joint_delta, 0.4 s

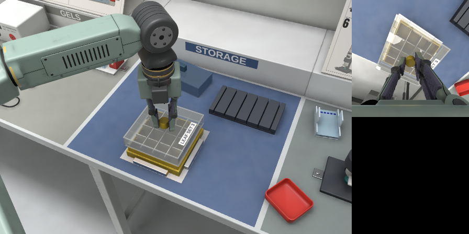R joints -52 108 84 107 71 90 -69, 693 -27 94, -1 0 -100, 24 -97 0, 22. Torso joints 594. Base. Camera 204 -180 676, 64 16 -75, 20 -98 -4

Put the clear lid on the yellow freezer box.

R500490513508513487496492 B500500500
